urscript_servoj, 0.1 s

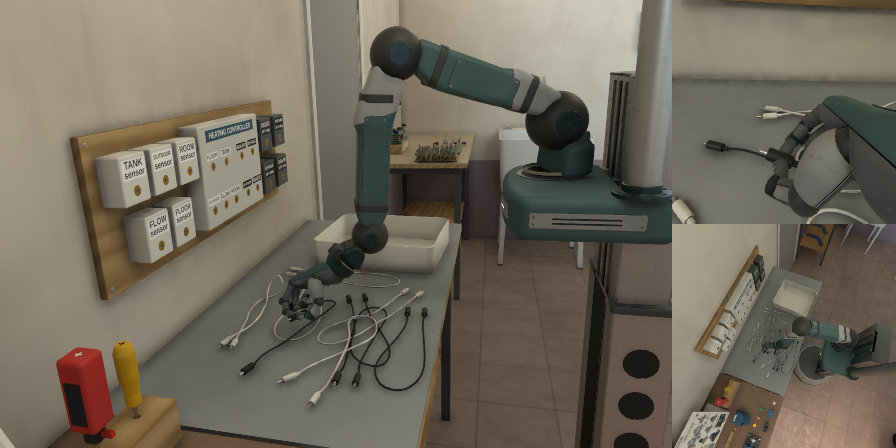R joints -18 59 117 -43 54, 561 204 65, 18 57 -80, 93 -37 -6, 2, tips 17 34 106, 18 57 108, 7 45 63. Torso joints 757. Base. Camera 173 1136 566, 28 -92 -28, -96 -28 -5
servoj([-0.3191, 1.0355, 2.0366, -0.7590, 0.9360])
rq_move(250)
set_thumb([0.017, 0.034, 0.106])
set_index([0.018, 0.057, 0.108])
set_middle([0.007, 0.045, 0.063])
set_torso([0.757])
set_base([0.000, 0.000, 0.0000])

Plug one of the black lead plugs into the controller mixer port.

servoj([-0.2120, 0.9424, 2.0665, -0.6428, 1.0179])
rq_move(254)
set_thumb([0.018, 0.040, 0.103])
set_index([0.019, 0.050, 0.104])
set_base([0.000, 0.000, 0.0001])
